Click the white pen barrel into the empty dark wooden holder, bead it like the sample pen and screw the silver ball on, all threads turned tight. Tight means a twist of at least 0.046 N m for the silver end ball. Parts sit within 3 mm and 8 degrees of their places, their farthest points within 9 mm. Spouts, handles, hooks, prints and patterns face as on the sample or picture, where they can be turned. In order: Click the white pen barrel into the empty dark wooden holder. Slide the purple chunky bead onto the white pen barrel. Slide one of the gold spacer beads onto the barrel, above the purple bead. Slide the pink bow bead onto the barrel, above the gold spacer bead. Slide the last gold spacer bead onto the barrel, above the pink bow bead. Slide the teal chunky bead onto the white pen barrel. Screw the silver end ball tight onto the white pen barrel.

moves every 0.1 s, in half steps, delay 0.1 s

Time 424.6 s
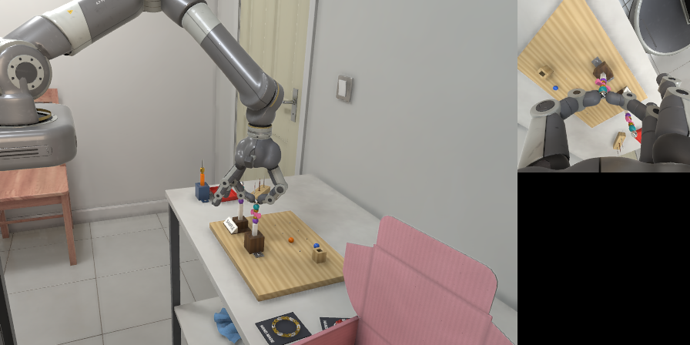C520 R503609492500600500402500518009t500482658i530598676m500515660r470596676e432480526

R499498498500402500500t500499500i500508496r500508496
R502498499500400500500i500516491m500501500r500517491
R502498499500400500500i500516490r500520487
R502500499500400500500i500512492r500519486
R499500498500402500500i500506495r500513489
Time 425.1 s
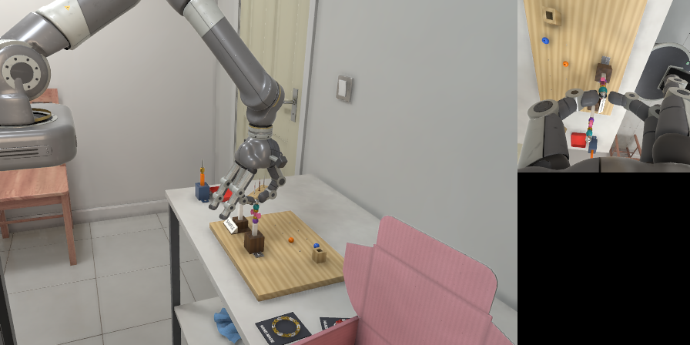C520 R504609492500600500421500438014t500480658i530611668m500517660r470610669e435473516

R499498498502402499500i500507494r500510492
R500498500502400499500i500505496
R502500499500402500500i500506495r500503498
R502500499500402500500
R501500502500400500500
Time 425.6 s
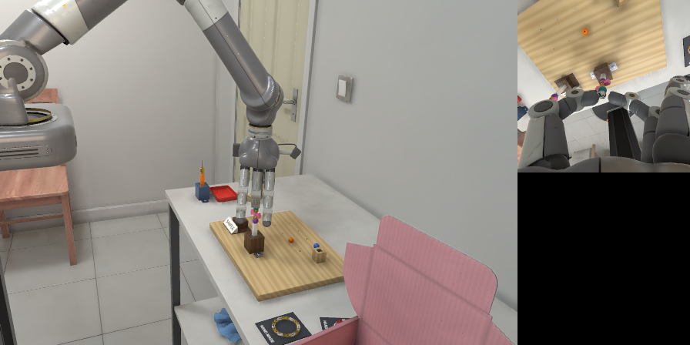C520 R504609492500600500514500401014t500480658i530615665m500517660r470625657e439466502

R500498500500402500500i500505496
R500500500500402500500
R500500500500402500500i500505496
R500500500500402500500i500505496
R501500502500402500500i500505496
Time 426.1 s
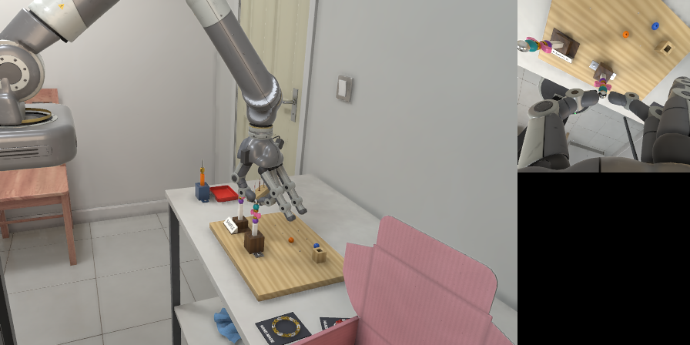C520 R504608492500600500584500446014t500480658i530619662m500517660r470625657e441463493

R501500502501402502500i500505496
R500498500501400502500
R500498500500400500500
R500500500500402500500i500502498
R498500501500402500500
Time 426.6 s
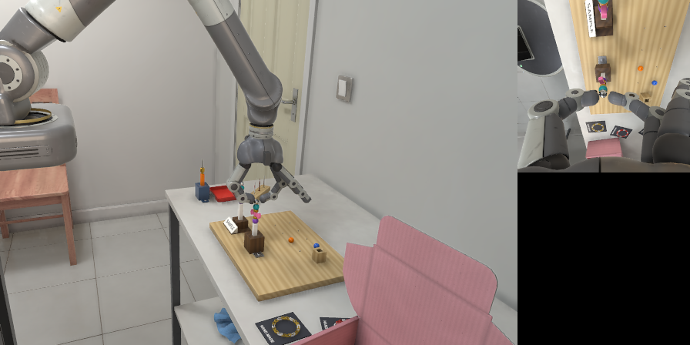C520 R504608492500600500592500538014t500480658i530623659m500517660r470625657e443462482

R498500501500402500500
R500500500502408499500
R500500500500444500500
R500500500500482500500
hold
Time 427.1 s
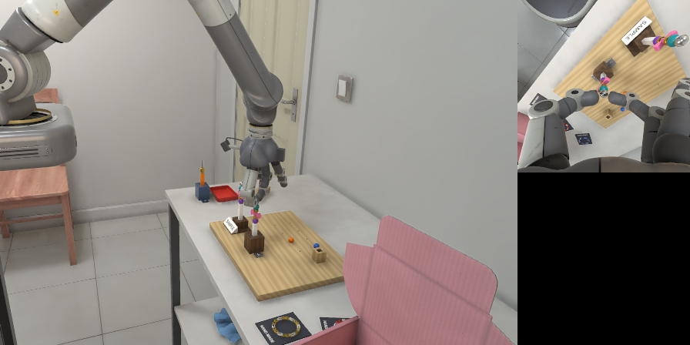C520 R504608492500600500534500594014t500480658i530623659m500517660r470625657e445462472

hold
Rt500504500i500502498m500495500
Rt500505500
Rm500495500
Rt500504500m500494499
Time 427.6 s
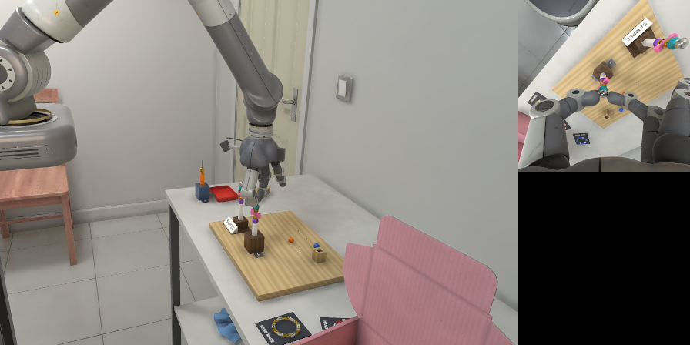C520 R504608492500600500534500594009t500482658i530623659m500514660r470625657e445462472

Rt500500499i500502498m500497498
Rt500502498i500499500m500494496r500496504
Rt500504497i500496504m500490494r500493506
Rt500505497i500493506r500493506
R500500500500508500500t500506497i500493505m500490494r500492506
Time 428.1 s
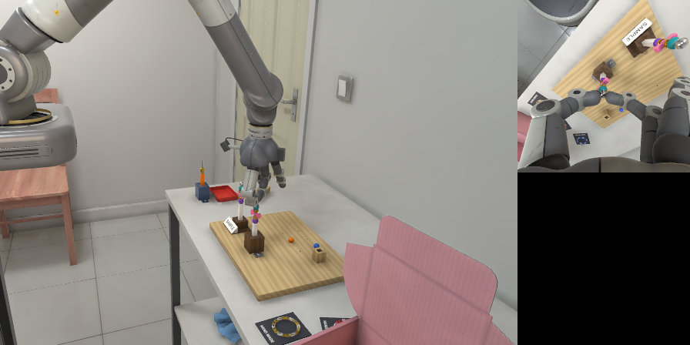C520 R504608492500600500535500594007t500483658i530617663m500513661r470619662e445462472

R500500500500544500500i500493505r500492506
R500500500500582500500i500493505r500492506
R500502500500600500500i500492505r500492505
R500502500500604500500r500492505
R500502500500604500500r500493505
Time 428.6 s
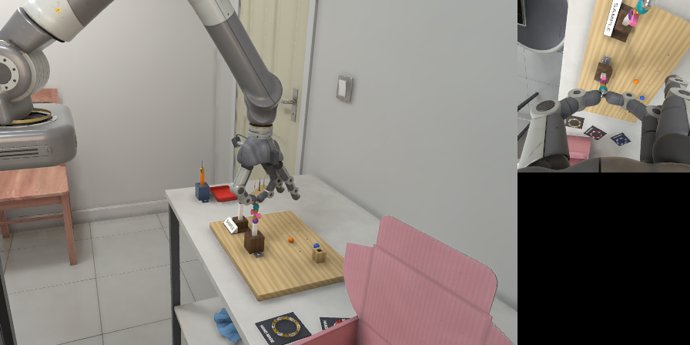C520 R504608492500600500583500556007t500483658i530607671m500513660r470609669e444462478

R502502499500604500500i500496502r500492504
R500502500500602500500i500496502r500495503
R499502498500602500500i500496502r500500499
R499502498500604500500i500496502r500498501
R499502498500604500500
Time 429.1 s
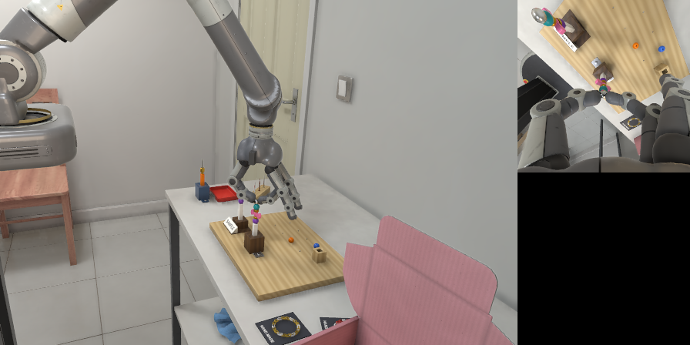C520 R504608492500600500587500451006t500483658i530601674m500513660r470602673e441463491

R500502500500602500500i500496502r500495502
R497502499500602500500
R497502499500604500500
R498502501500604500500i500498501r500497501
R498502501500602500500
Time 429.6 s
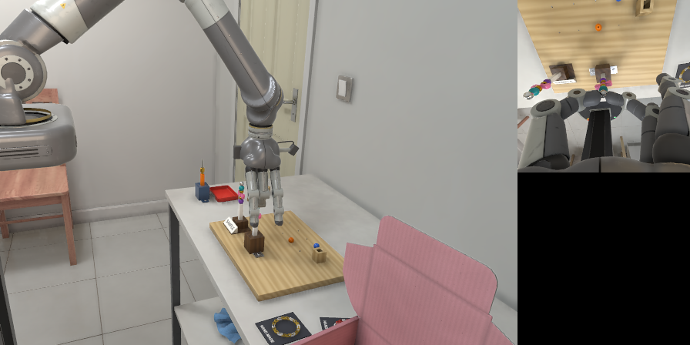C520 R504608492500600501516501401006t500483658i530597676m500513660r470597675e439465501

R498502501500602500500
R498502501498604501500
R498502501498604501500
R500502500500602500500
R499502498500602500500
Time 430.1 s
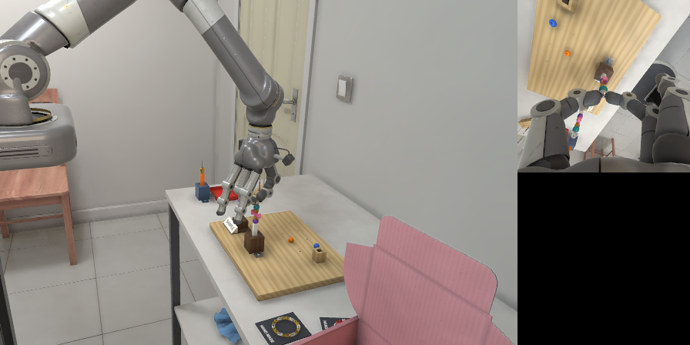C520 R504608492500600500426500432006t500483658i530596676m500513660r470595676e435471514

R498502501500602500500
R498502501500602500500
R500502500501604502500
R500502500501596502500
R500502500498558501500
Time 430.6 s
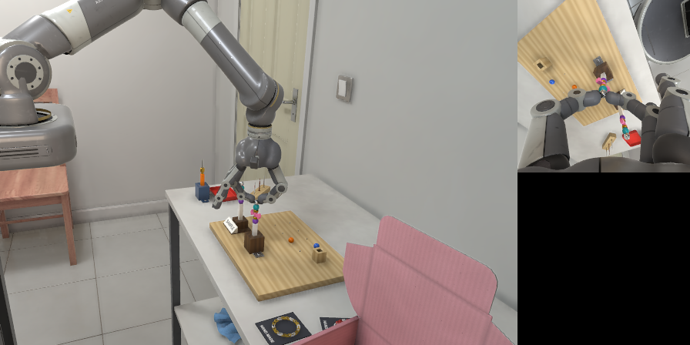C520 R504608492500600501403500524006t500483658i530596676m500513660r470595676e432481527

R498502501498520501500
hold
hold
R500502500500494500500t500505498m500492496
R500502500500488500500t500502499m500497499
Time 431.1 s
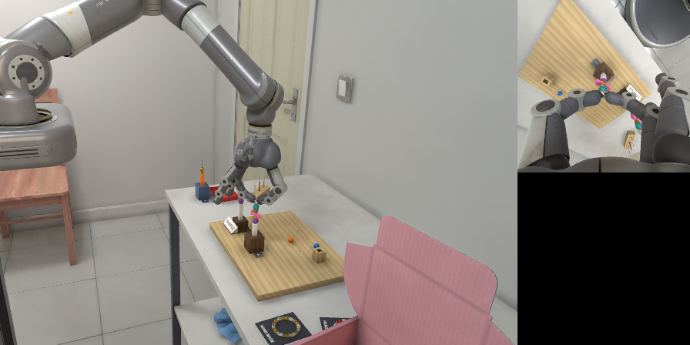C520 R503608492500600500408500539006t500483658i530596676m500513660r470595676e431484530

R500502500500478500500t500499500m500501500
R499502498500462500500t500498500m500502500
R499502498500434500500t500496500m500504500e511470465
R499500498500412500500
R501498497500402500500
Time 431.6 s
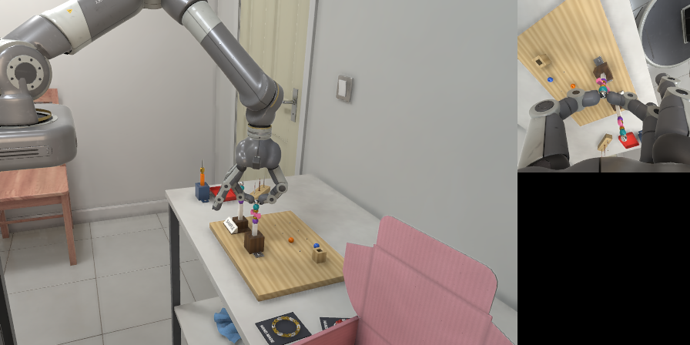C520 R503609492500600500400500491012t500480658i530596676m500516660r470595676e433478523

R501498497500400500500t500499500i500514492m500502500r500514493
R502498499500400500500t500501500i500517490r500520489
R500498500500402500500t500501500i500516490r500522487
R500500500500402500500i500515489r500516489
R500500500500400500500i500513490r500511491
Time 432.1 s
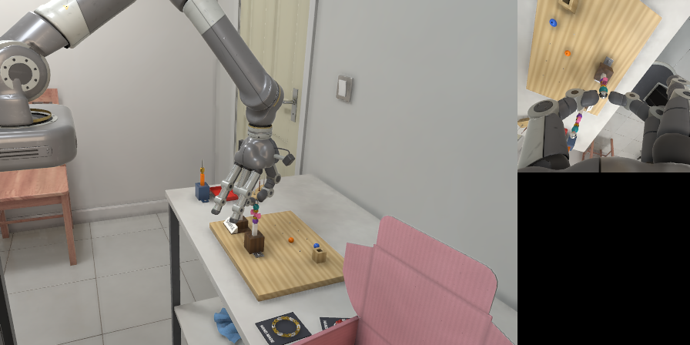C520 R503609492500600500450500414014t500480658i530614666m500518661r470617664e436470511

R502500499500400500500r500507494
R502498499500402500500i500506495r500505496
R502500499500402500500
R500500500500402500500
R500500500501402502500
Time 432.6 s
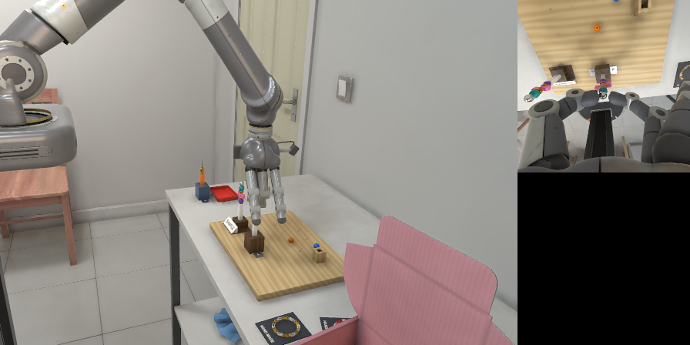C520 R504609492500600500542500409014t500480658i530624657m500518661r470625657e439465499

R500498500501402502500
R500498500500400500500
R500500500500400500500
R501500502500402500500
R501500502500402500500
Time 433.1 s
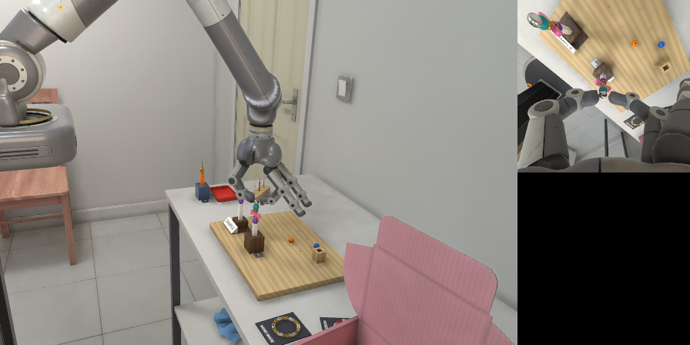C520 R504608492500600500598500482014t500480658i530624657m500518661r470625657e441463488

R500500500500402500500
R500500500501402502500
R500500500501402502500
R498500501500402500500
R498500501500402500500
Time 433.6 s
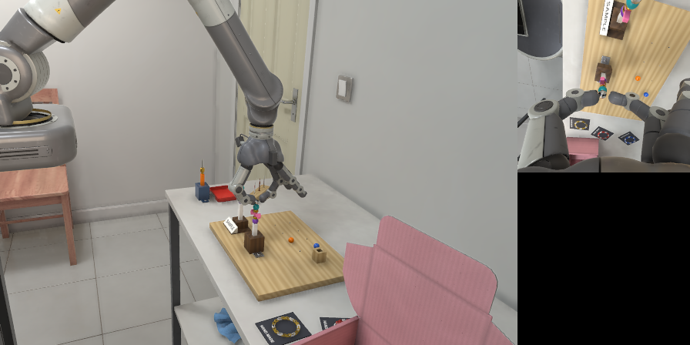C520 R504608492500600500572500570014t500480658i530624657m500518661r470625657e444462477

R498500501500408500500
R500500500500444500500
R500500500500482500500
hold
hold
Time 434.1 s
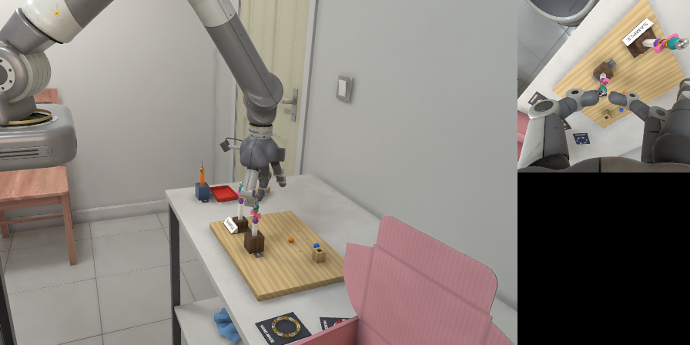C520 R504608493500600500534500594014t500480658i530624657m500518661r470625657e445463473

Rt500504500m500495499
Rt500505500
Rm500494499
Rt500504500m500495500
Rt500499500m500499500
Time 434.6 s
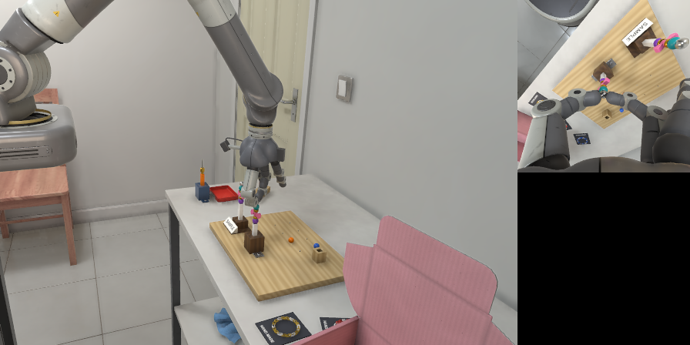C520 R504608493500600500535500594007t500484658i530624657m500514660r470625657e445463473

Rt500502498i500497503m500495497r500498502
Rt500504497i500493506m500492495r500494505
Rt500505497m500491495r500492507
R500500500500506500500t500506497i500492506m500490495r500492507
R500500500500544500500i500492506r500492506
R502500499500584500500i500492506r500492506
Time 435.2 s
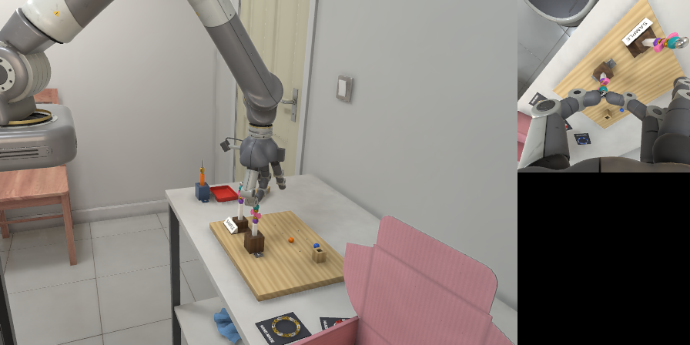C520 R504608492500600500541500591007t500483658i530616664m500513660r470617664e444462474

R500500500502600499500i500492505r500492505
R500500500502602499500i500492505r500492505
R502502499500604500500i500492505
R502502499500604500500i500492505r500493504
R500502500500602500500i500492504r500494503
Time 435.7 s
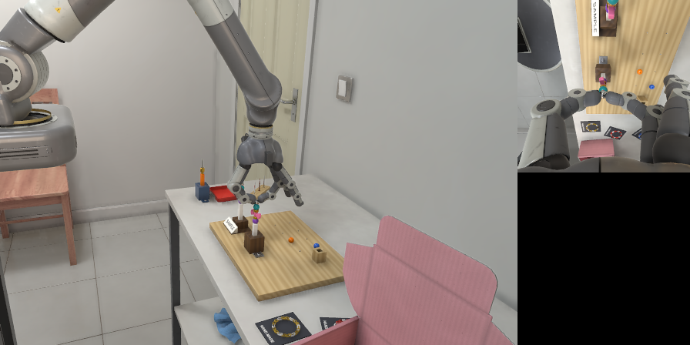C520 R504608492500600500598500518006t500483658i530605672m500513660r470606671e442462484

R499502498500602500500
R499502498500602500500r500496502
R497502499500604500500i500496501r500496502
R497502499500604500500
R499502498500602500500
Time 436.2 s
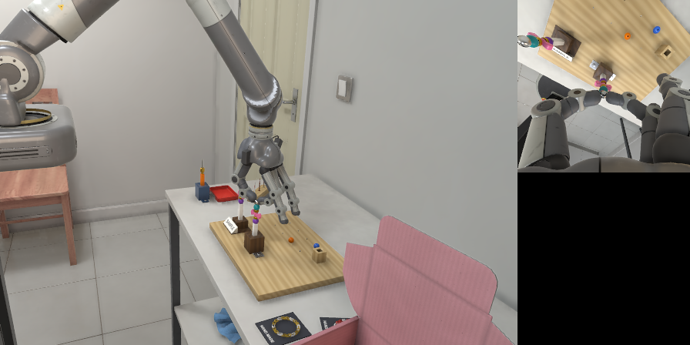C520 R504608492500600500569500428006t500483658i530596675m500513660r470598675e440464496

R498502501500602500500r500497501
R498502501500604500500
R498502501500604500500
R498502501501602502500
R498502501501602502500
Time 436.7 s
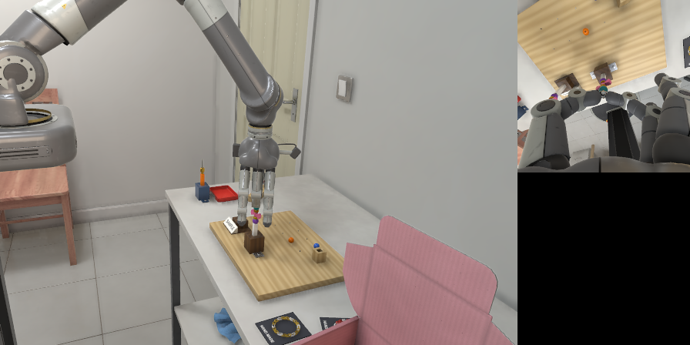C520 R504608492500600501477501403006t500483658i530594676m500513660r470595676e437468508

R500502500498602501500
R498502501498604501500
R498502501500604500500
R500502500500602500500
R500502500500602500500
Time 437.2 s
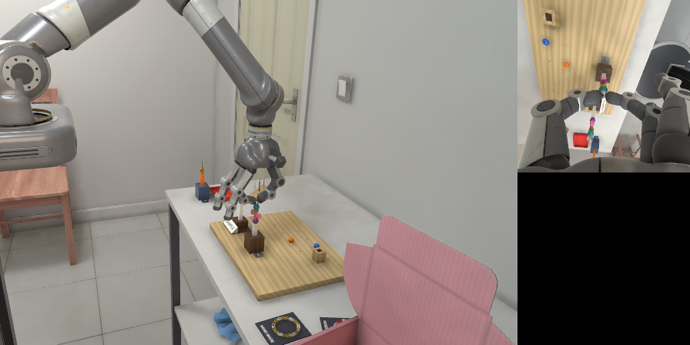C520 R503608492500600501406500466006t500483658i530594676m500513660r470595676e433476521

R498502501498602501500
R498502501498596501500
R500502500500560500500
hold
hold
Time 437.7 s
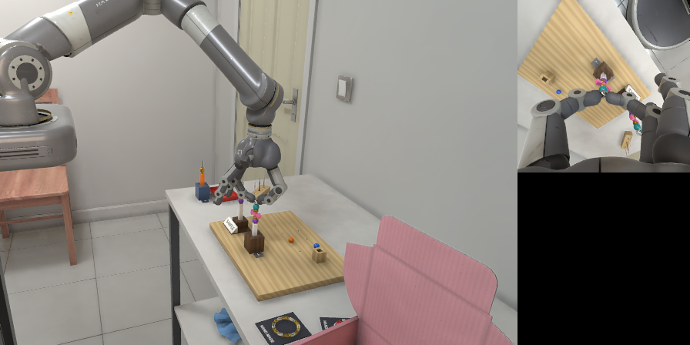C520 R503609492500600500409500541006t500483658i530594676m500513660r470595676e431484530

hold
hold
R500502500500496500500t500505498m500492496
R500502500500490500500t500502499m500497499
R500502500500478500500t500499500m500501500
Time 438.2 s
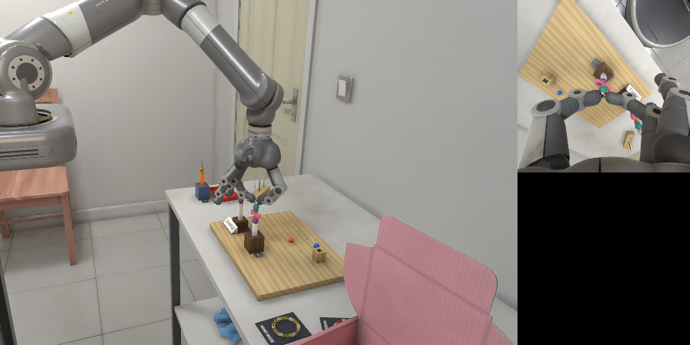C520 R503609492500600500408500539006t500483658i530594676m500513660r470595676e431484530

R500502500500462500500t500498500m500502500
R499502498500434500500t500496500m500504500
R499500498500412500500
R499498498500402500500i500504498m500503500r500504498
R502498499500400500500t500499500i500517491r500516491
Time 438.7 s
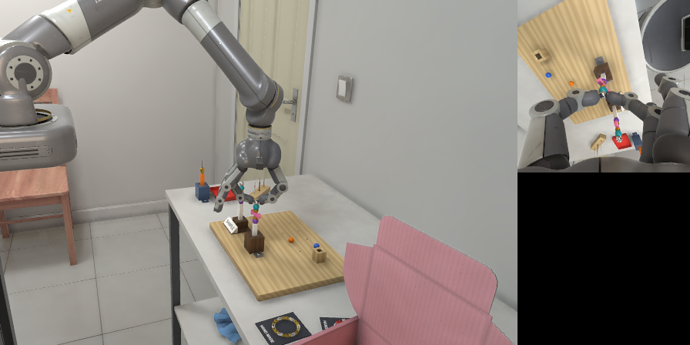C520 R503609492500600500400500491012t500481658i530594676m500516660r470595676e433478524

R502498499500400500500i500520489r500520489
R502500499500402500500i500517490r500520488
R499500498500402500500i500515489r500515489
R499500498500400500500t500501500i500511492r500510492
R500498500500400500500i500509493
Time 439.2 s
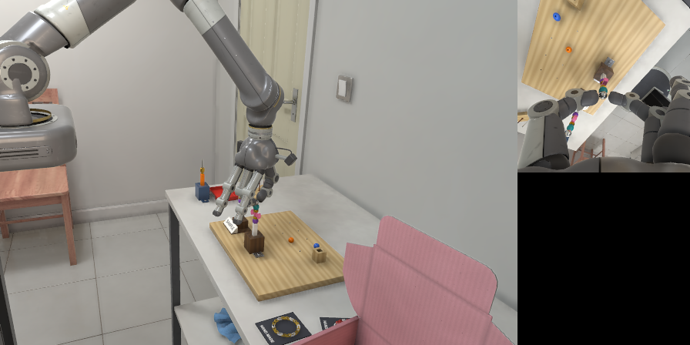C520 R504609492500600500458500409015t500480658i530618662m500518660r470619662e437469509

R502498499500402500500
R502500499500402500500r500503497
R500500500500402500500i500502498
R501498502500402500500
R500500500500402500500r500503497
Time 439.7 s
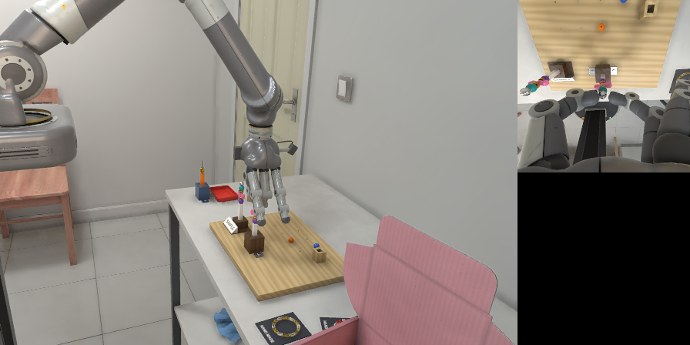C520 R504609492500600500542500409014t500480658i530622660m500518660r470622659e439465500

R500500500501400502500
R500500500501400502500r500505496
R501500502500402500500
R501500502500402500500r500503497
R501498502500402500500
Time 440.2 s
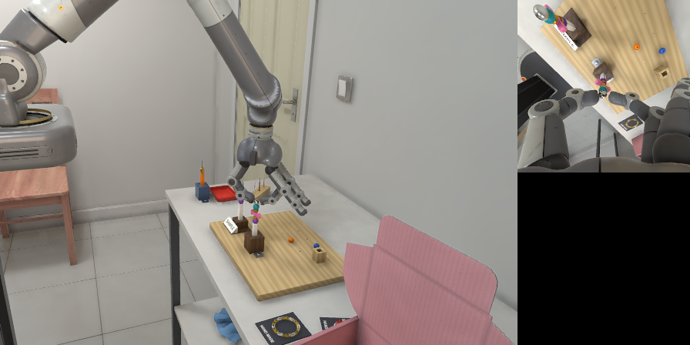C520 R504609492500600500598500482014t500480658i530622659m500518660r470624658e441463488

R500498500502402499500
R498500501500402500500
R498500501500402500500
R498500501501402502500
R499500498500408500500
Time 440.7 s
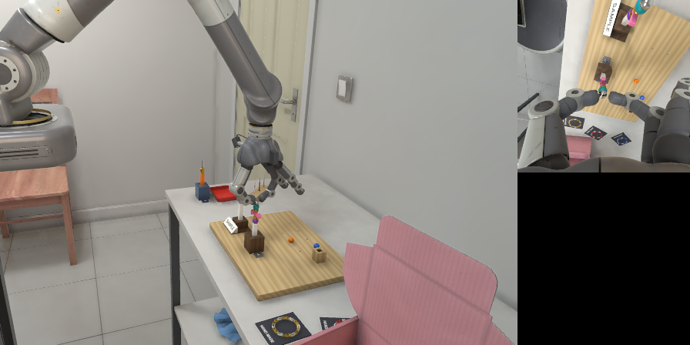C520 R504608493500600500572500570014t500480658i530622659m500518660r470625657e443462478

R500500500500444500500
R500500500500482500500
R501500502500498500500
hold
Rt500504500i500502498m500495500
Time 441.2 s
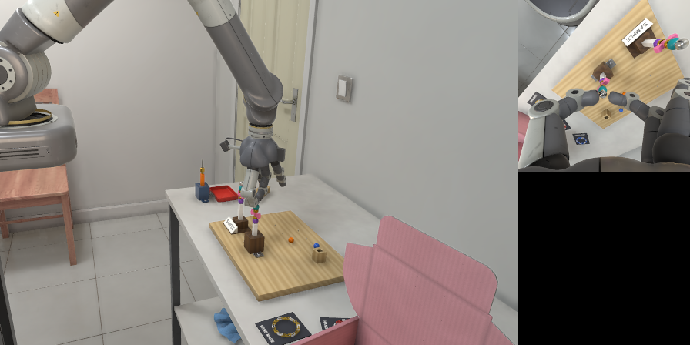C520 R504608493500600500534500594014t500480658i530622659m500518660r470625657e445463473

Rt500505500
Rm500495500
Rt500504500m500494500
Rt500501499m500496498r500499501
Rt500506496i500500499m500488493r500494505
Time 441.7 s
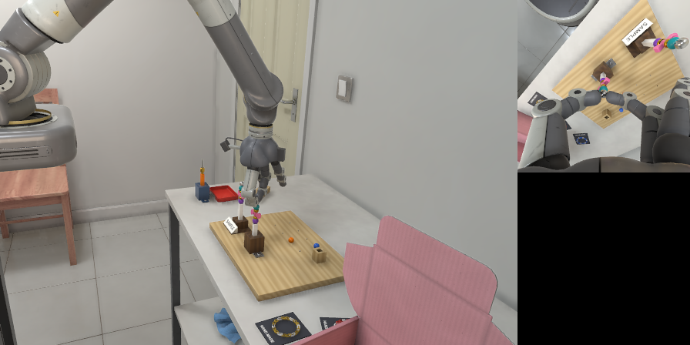C520 R504608492500600500535500594006t500484659i530621660m500514661r470625657e445462473

Rt500511492i500496503m500481487r500493506
Rt500513491i500493506m500479485r500493506
R500502500500508500500t500514491i500494505m500477485r500492506
R500502500500544500500i500495503r500492506
R500502500500582500500i500495503r500492506
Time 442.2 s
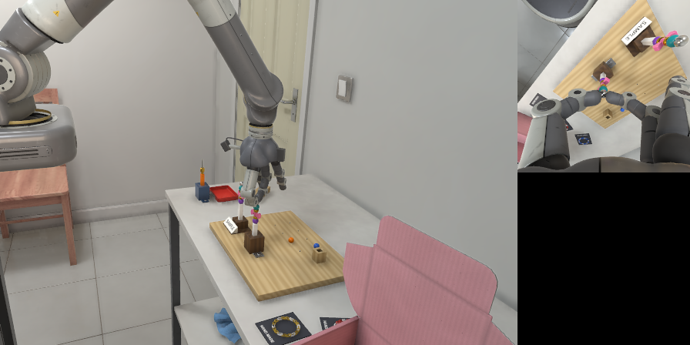C520 R504608492500600500541500591006t500484658i530613667m500514661r470616664e445463473

R500502500500600500500i500497502r500492505
R500502500500604500500r500492505
R502502499500606500500r500492505
R501502497500606500500i500503498r500492505
R499502498500604500500
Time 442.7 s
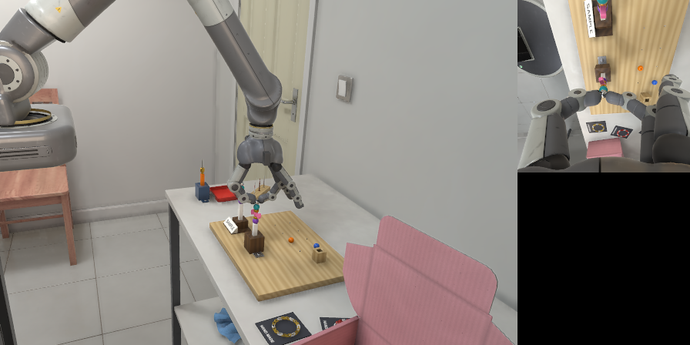C520 R504608492500600500598500519006t500484658i530605672m500513661r470604672e443462483

R500502500500604500500
R500502500500604500500
R500502500500604500500
R499502498500604500500
R499502498500604500500
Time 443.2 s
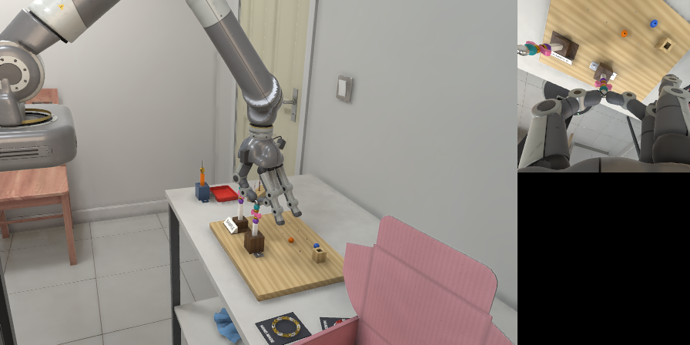C520 R504608492500600500562500421006t500484658i530605672m500513661r470599675e440464496

R497502499500602500500
R498502501500602500500
R498502501500604500500
R498502501498604501500
R498502501498604501500
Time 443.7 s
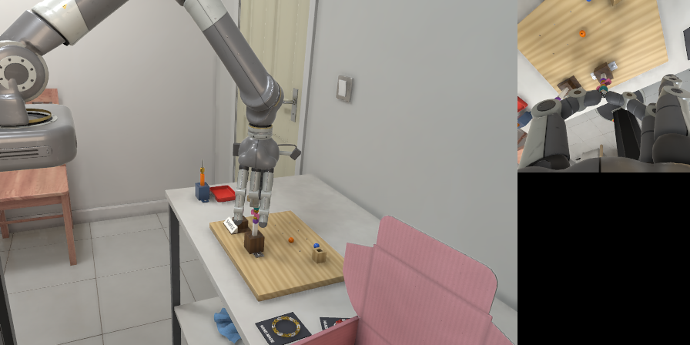C520 R504608492500600500468500405006t500484658i530605672m500513661r470599675e437469509

R498502501500604500500
R500502500500604500500
R500502500500602500500
R498502501500602500500
R498502501498604501500
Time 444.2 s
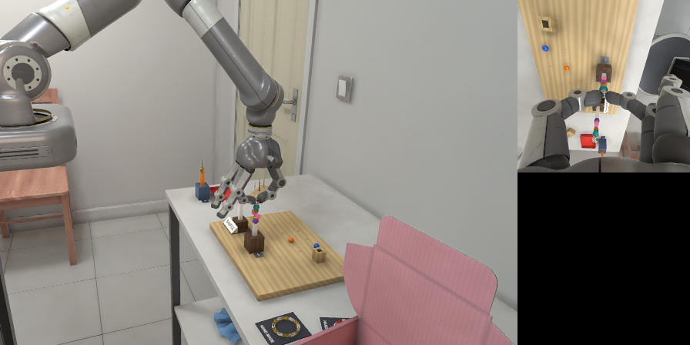C520 R503608492500600501403500475006t500484658i530605672m500513661r470599675e433476522

R500502500498604501500e490538543
R501502502500596500500
R500502500500558500500
R499502498500520500500
hold
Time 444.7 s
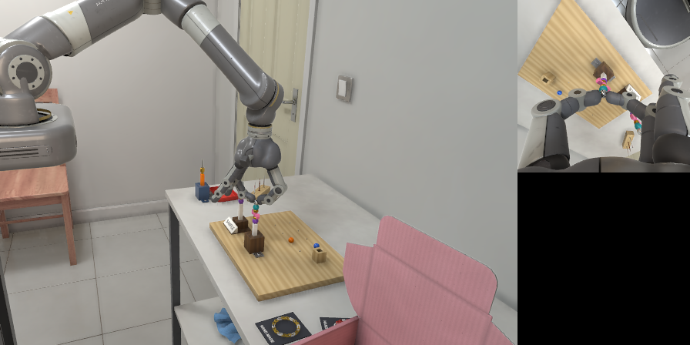C520 R504608492500600500408500540006t500484658i530605672m500513661r470599675e431483530

hold
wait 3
Rt500507496i500501499m500488493
R500502500501498502500t500499500i500501500m500499500
R500502500501496502500t500498500i500501500m500501500
R500502500500494500500t500497500m500503500
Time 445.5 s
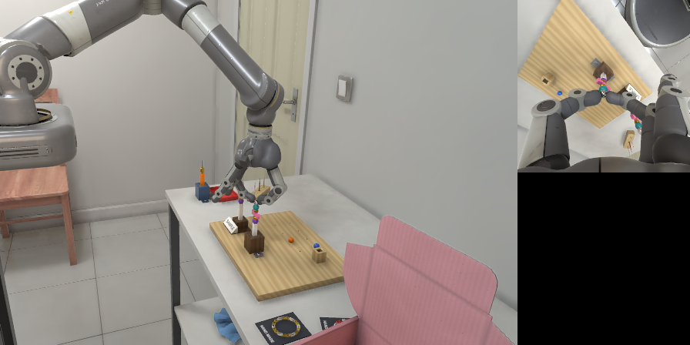C520 R504608492500600500408500540006t500483658i530604673m500513661r470599675e431483530

R500502500500494500500t500496500m500505500
R500502500500490500500t500496500i500501499m500505500r500502499
R499500498500478500500t500498500i500509494m500503500r500511493
R499498498500464500500i500512492r500518488
R499500498500438500500t500501500i500517487m500500499r500519487
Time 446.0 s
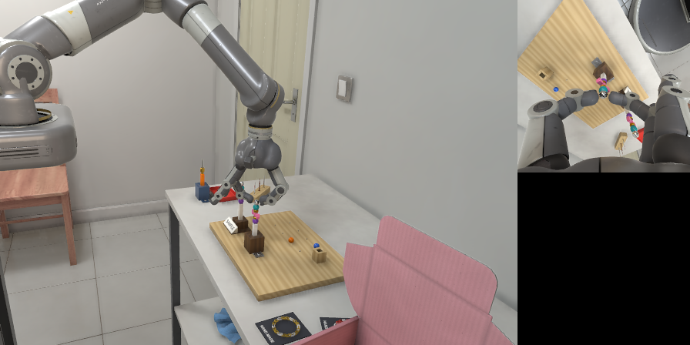C520 R503609492500600500404500527015t500480658i530607671m500518661r470604672e432482528

R500500500500414500500i500512491m500499499r500515489
R500500500500402500500i500508493r500509493
R501498497500400500500i500506495r500505495
R501498497500402500500
R500498500502402499500r500501499
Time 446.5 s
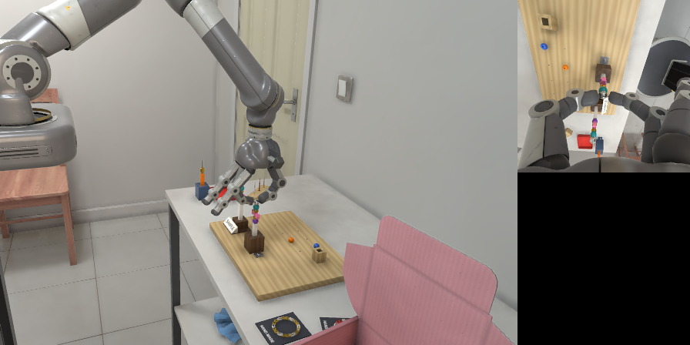C520 R503609492500600500416500446014t500480658i530623658m500518660r470623659e434475519

R500500500502400499500r500505496
R502500499500400500500r500505496
R502498499500402500500
R500498500500402500500
R500500500500402500500
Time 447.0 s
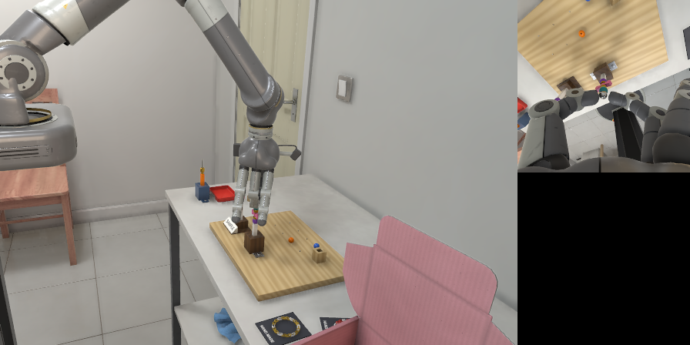C520 R504609492500600500506500400014t500480658i530625657m500518660r470624658e438467504

R500500500500402500500
R502500499500402500500
R500500500500402500500
R501498502500402500500
R501498502500402500500
